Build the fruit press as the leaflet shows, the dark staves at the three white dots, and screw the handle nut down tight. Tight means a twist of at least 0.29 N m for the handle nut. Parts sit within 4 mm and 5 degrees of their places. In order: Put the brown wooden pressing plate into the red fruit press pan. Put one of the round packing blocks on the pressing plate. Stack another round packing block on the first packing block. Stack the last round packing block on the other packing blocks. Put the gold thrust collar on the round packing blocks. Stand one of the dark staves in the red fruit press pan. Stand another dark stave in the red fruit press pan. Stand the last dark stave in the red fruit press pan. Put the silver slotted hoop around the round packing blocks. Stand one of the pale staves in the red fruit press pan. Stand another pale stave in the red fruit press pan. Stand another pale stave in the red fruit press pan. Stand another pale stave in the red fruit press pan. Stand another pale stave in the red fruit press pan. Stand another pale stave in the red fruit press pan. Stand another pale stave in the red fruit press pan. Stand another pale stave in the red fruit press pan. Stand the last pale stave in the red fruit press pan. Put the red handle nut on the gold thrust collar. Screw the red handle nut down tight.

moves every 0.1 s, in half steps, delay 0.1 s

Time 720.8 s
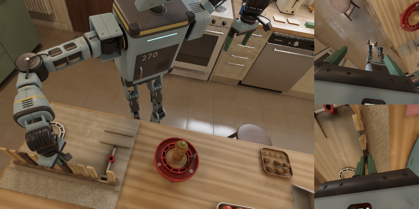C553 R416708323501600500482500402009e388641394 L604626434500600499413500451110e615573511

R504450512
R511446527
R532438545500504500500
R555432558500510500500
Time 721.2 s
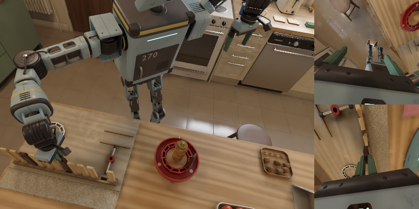C553 R417698326501600500482500402009e386639396 L604626434500600499413500451110e615573511

R581434556502518501500
R599442546503526499500
R612454534503530499500
R618462521501530498500
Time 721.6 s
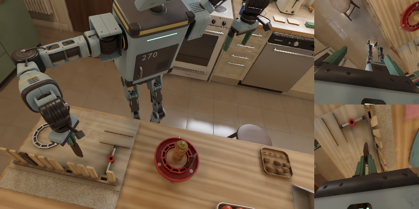C553 R432685338500600499470499405009e385638398 L604626434500600499413500451110e615573511

R623472514500532500500e553496434
R624478508500532500500
R624482501500532500500
R625488499501534498500
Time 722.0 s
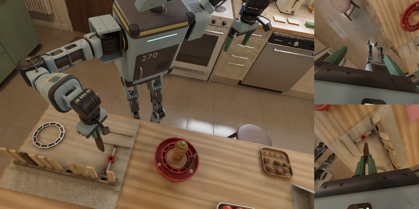C553 R458678341500600499448499414009e396637384 L604627434500600499413500451110e615574511

R623494495501534498500
R624496491500534500500
R625500489500534500500
R626504487498534499500e608492456
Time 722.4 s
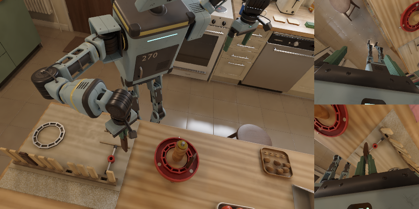C553 R485676341500600500428500430009e416637370 L604626434501600499413500451110e615574511

R624510484498534499500
R622512483498534499500
R616522484500534500500
R609524481498532499500
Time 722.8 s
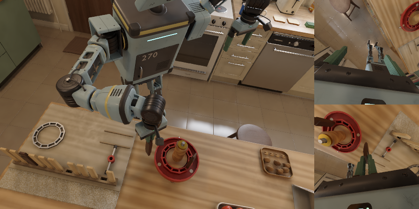C553 R512678338500600500413500451009e440636363 L604626434500600499413500451110e615573511

R579528485498522499500
R544528491498510499500
R518518495
R504506498500502500500
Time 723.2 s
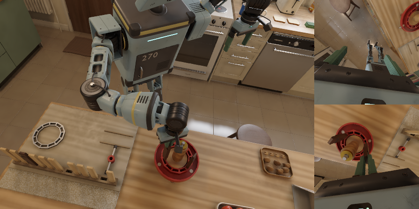C553 R530683335500600500406500466009e458638362 L604627434500600499413500451110e615573511

hold
hold
hold
R499514497
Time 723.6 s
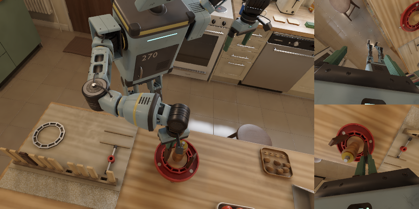C553 R530684335500600500406500467009e459639362 L604626434500600499413500451110e615573511

R498528496
R499530497
R500522500
R500520500
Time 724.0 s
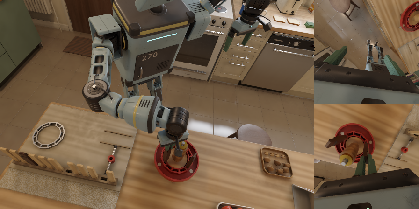C553 R530689334500600500406500467009e459641362 L604627434500600499413500451110e615573511

R500520500
R500524500
R500528500
R500524500
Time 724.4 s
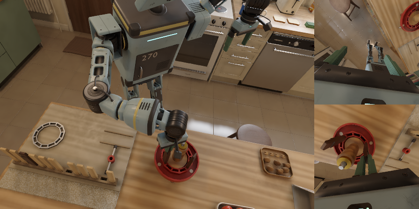C553 R530693334500600500406500467009e459643362 L604626434500600499413500451110e615573511

R500518500
hold
hold
hold
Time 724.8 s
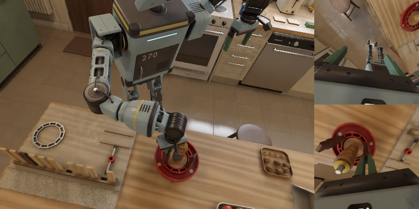C553 R530696334500600500406500467009e459645362 L604626434500600499413500451110e615573511

hold
R498508499500500500521
hold
hold
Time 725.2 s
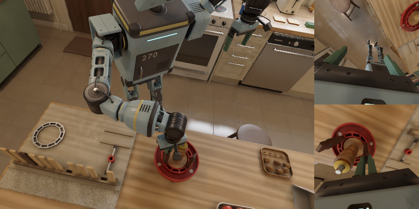C553 R530697334500600500406500467014e458645362 L604627434500600499413500451110e615573511

hold
R502486501
R500468500
R486452500
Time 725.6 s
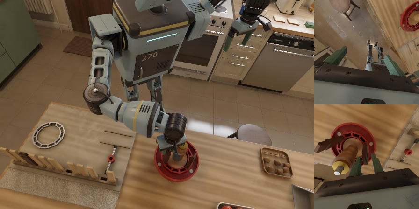C553 R530697334500600500406500467030e458645362 L604626434500600499413500451110e615573511

R461448501500496500500
R428454500500488500500
R397468499500480500500
R379482499500476500500
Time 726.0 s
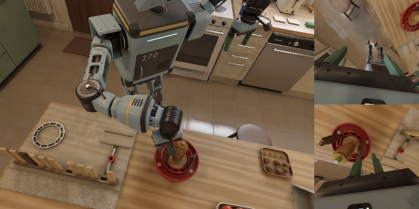C553 R525687334500600499407500464030e450640362 L604626434500600499413500451110e615573511

R373490500502474501500
R373496500502474501500
R374500498502474501500e394494540
R373504500502476501500
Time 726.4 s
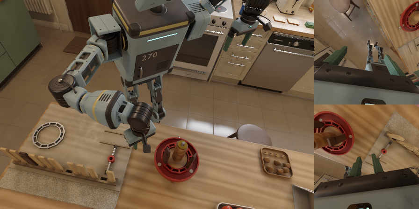C553 R495684334500600499416500446030e426640366 L604626434500600499413500451110e615573511

R373506500500476500500
R373510500500476500500
R374510498502476501500
R376510499502476501500
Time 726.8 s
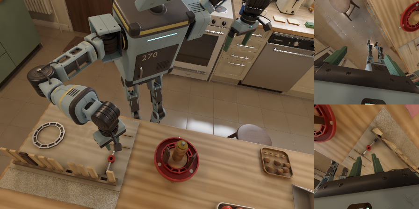C553 R467685333500600499427500432030e405639377 L604626434500600499413500451110e615573511

R374512498500476500500
R373514500500476500500
R373516500500476500500
R376518499500476500500
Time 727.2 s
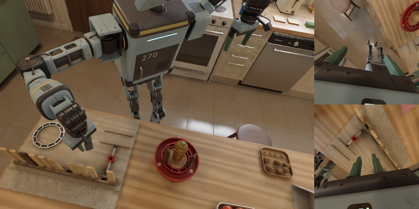C553 R441687333501600500441500420030e390639391 L604626434500600499413500451110e615573511

R376518499500476500500
R376518499499476502500
R374520498499476502500
R376524499500474500500e481502533
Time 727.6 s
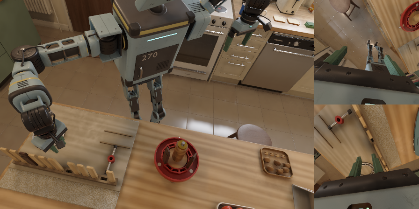C553 R414691332501600500456500410030e382637402 L604626434500600499413500451110e615573511

R376526499500474500500e487506523
R381528498499476502500
R389532498499476502500
R411536501499482502500
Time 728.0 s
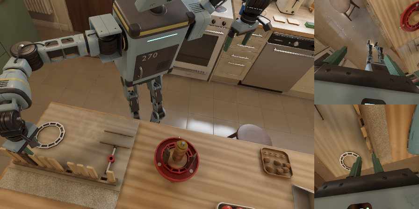C553 R387697332501600500473500404030e379638408 L604626434500600499413500451110e615574511

R447538501
R477536499
R494536498
R500526500500498500500
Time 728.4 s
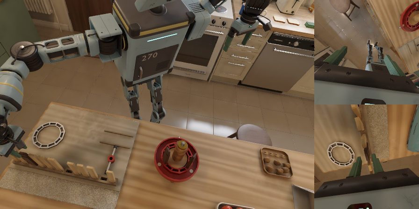C553 R374705331501600500481500402030e379638407 L604626434500600499413500451110e615574511

R500514500
hold
hold
hold
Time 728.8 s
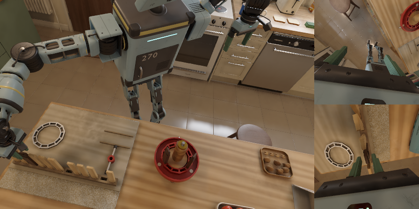C553 R374709331501600500482500402030e379638406 L604626434500600499413500451110e615574511

hold
R500498500500500500470
hold
R500500500
hold
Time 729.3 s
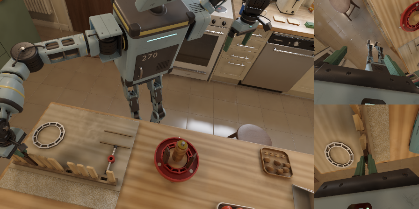C553 R374708331501600500482500402009e379638406 L604626434500600499413500451110e615574511

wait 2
R500490500
R500468500
R503452507
R509448523
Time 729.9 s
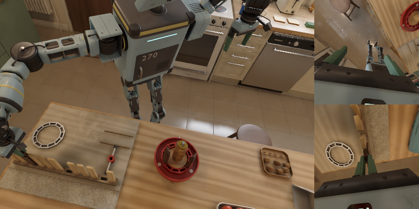C553 R374706331501600500482500402009e379638407 L604626434500600499413500451110e615574511

R527444539
R554438553e479494553
R582440557e482498548
R600446552e488500536
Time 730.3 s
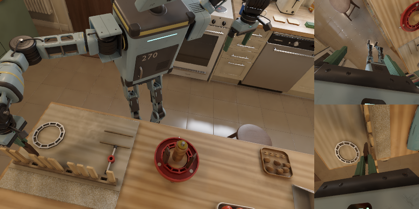C553 R380693339501600499482499402009e375636416 L604626434500600499413500451110e615574511

R612456541
R621466535
R625474528
R626476524
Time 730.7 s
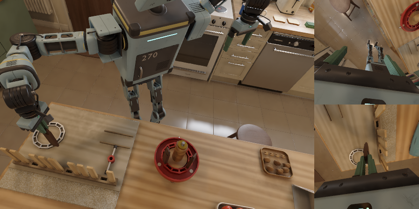C553 R403683349500600499482499402009e374635420 L604626434500600499413500451110e615573511

R629480519
R629484516
R628488513
R628490510
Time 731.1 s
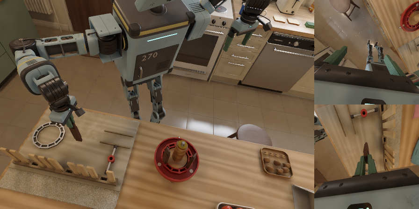C553 R429679354500600499482499402009e378636410 L604626434500600499413500451110e615573511

R629492509
R630492507
R628494506e577506409
R628496506e586498413
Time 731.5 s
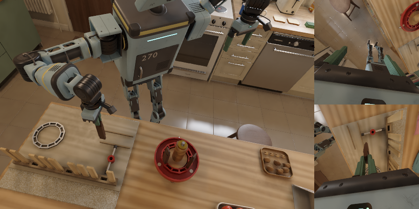C553 R457677356500600499482499402009e390638390 L604626434501600499413500451110e615573511

R628498503500502500500
R628500503
R629500501
R629504501
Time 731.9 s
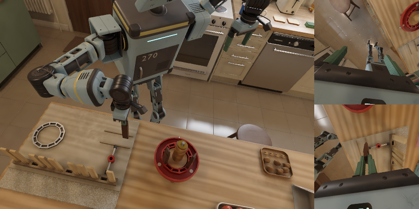C553 R481676357499600500481500402009e411638373 L604626434501600499413500451110e615574511

R627506500
R628508499e620496467
R626510497
R628510496
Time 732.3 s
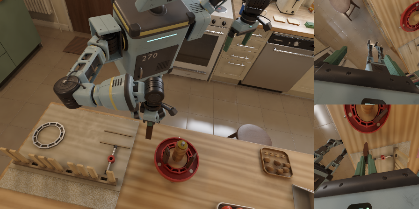C553 R512678358499600500481500402009e438639363 L604626434500600499413500451110e615574511

R625516496
R621520494
R600524494
R568526495
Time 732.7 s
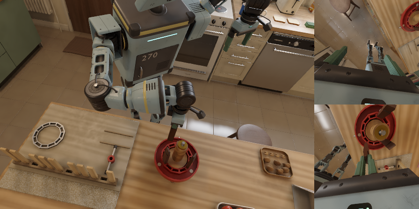C553 R539680357500600500481500402009e464639362 L604627434500600499413500451110e615573511

R535520497
hold
R499502497
hold
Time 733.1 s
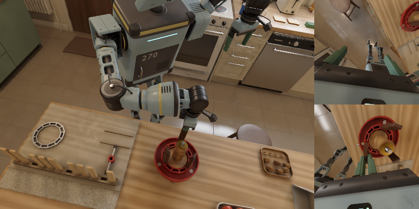C553 R549684357500600500481500402009e474640364 L604626434500600499413500451110e615573511

hold
hold
R498514499500498500500
R498526499
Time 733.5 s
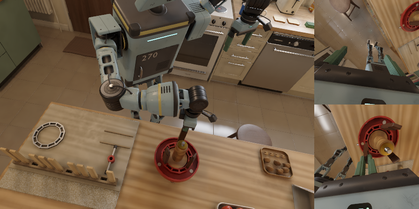C553 R549685357500600500481500402009e473640364 L604626434500600499413500451110e615573511

R498528499
R500522500
R500520500
R500520500
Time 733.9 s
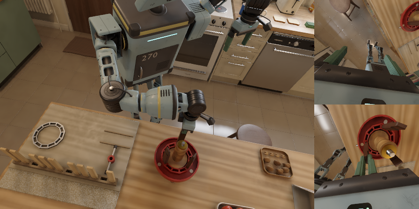C553 R549690356500600500482500402009e473643364 L604626434500600499413500451110e615573511

R500524500501500498500
R500528500
R500524500
R500516500
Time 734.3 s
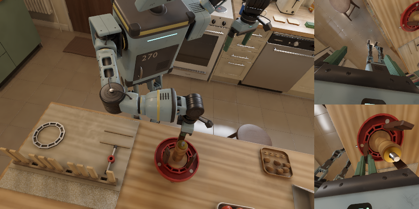C553 R549695357501600500482500402009e472646364 L604626434500600499413500451110e615573511

R500510500
hold
hold
hold
R500508500500500500535
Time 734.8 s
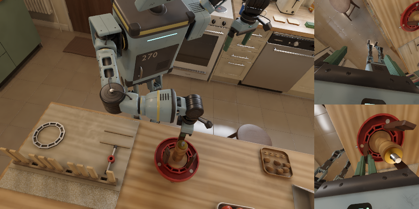C553 R549696357501600500482500402009e473647364 L604626434500600499413500451110e615573511

hold
hold
hold
hold
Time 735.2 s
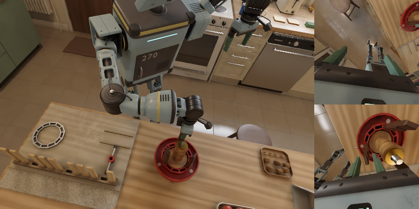C553 R549698356501600500482500402043e472647364 L604627434500600499413500451110e615574511

hold
R500496500
R500480500
R496464499
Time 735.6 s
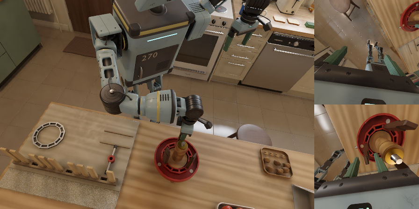C553 R549697357501600500482500402044e472647364 L604626434500600499413500451110e615573511

R477466502500504500500
R452478504500512500500
R415496506500528500500
R386510506502542501500
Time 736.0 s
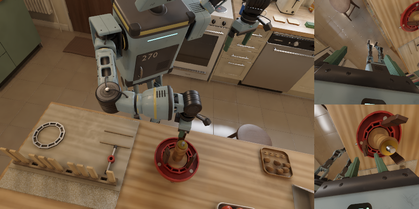C553 R544691357501600500478500402044e467644363 L604626434500600499413500451110e615573511

R371520506502546501500
R370522508502546501500
R371526510502546501500e372504523
R372528509502546501500
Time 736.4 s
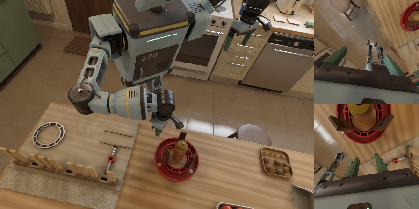C553 R518694358501600500448500415044e441647363 L604626434500600499413500451110e615574511

R370530508502546501500
R370532508502544501500
R372532509500544500500
R372532509500544500500
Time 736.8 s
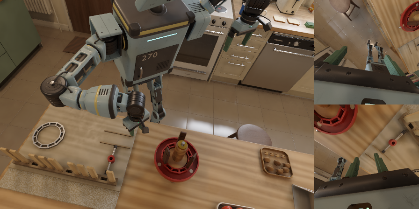C553 R490700359501600500423500437044e414647372 L604626434500600499413500451110e615573511

R375532508502542501500
R373534507502544501500
R372536509502544501500
R372536509500542500500
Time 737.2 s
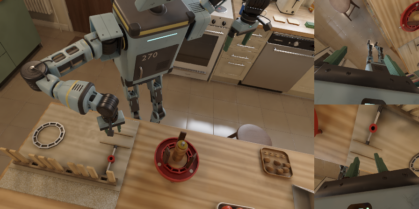C553 R463707361501600500406501465044e392644389 L604626434500600499413500451110e615573511

R375536508499542502500
R375538508499544502500e455468583
R375540508500544500500e467474574
R377540508500544500500e475478567
